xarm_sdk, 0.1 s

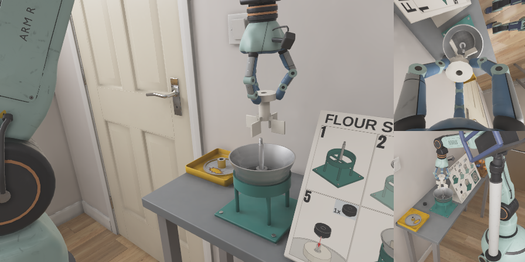R 471 16 296, 2 0 -100, -69 72 -1, 45, tips 0 -29 146, 26 15 146, -28 16 146. Base. Camera 3 -443 457, 50 80 -34, 83 -56 -9
arm.set_servo_cartesian([471.4, 15.9, 295.6, -179.4, 0.8, -136.2])
arm.set_gripper_position(269)
arm.move_thumb(0.0, -29.0, 146.2)
arm.move_index(25.7, 15.0, 146.0)
arm.move_middle(-28.2, 16.3, 146.4)
base.move(0.0, 0.0, 0.0)

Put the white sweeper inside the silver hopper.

arm.set_servo_cartesian([459.7, 17.9, 289.5, -179.8, 0.4, -136.2])
arm.set_gripper_position(180)
arm.move_thumb(0.0, -12.6, 140.0)
arm.move_index(6.0, 4.0, 137.1)
arm.move_middle(-7.7, 4.7, 137.7)
base.move(-0.1, 0.0, 0.0)
